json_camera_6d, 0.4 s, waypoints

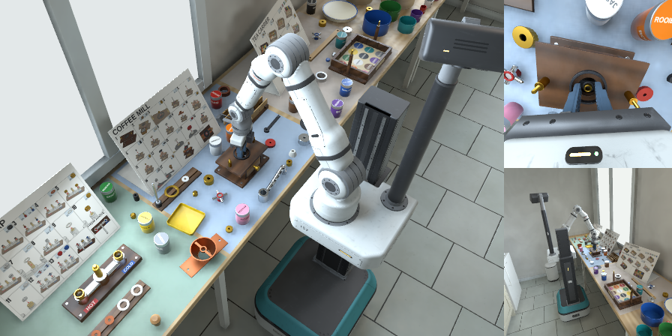R -39 -63 1738, -1 62 78, 35 -73 59, 24. Base. Camera 1410, 0 -62 -78
{"arm": {"position": [-0.039, -0.063, 1.738], "rotation": [-0.937, -0.276, 0.213, 0.348, -0.731, 0.587], "gripper": 0.024}, "base": [0.000, 0.000, 0.000]}

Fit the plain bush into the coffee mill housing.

{"arm": {"position": [-0.041, -0.091, 1.701], "rotation": [-0.938, -0.275, 0.213, 0.348, -0.731, 0.588], "gripper": 0.024}, "base": [0.000, 0.000, -0.001]}
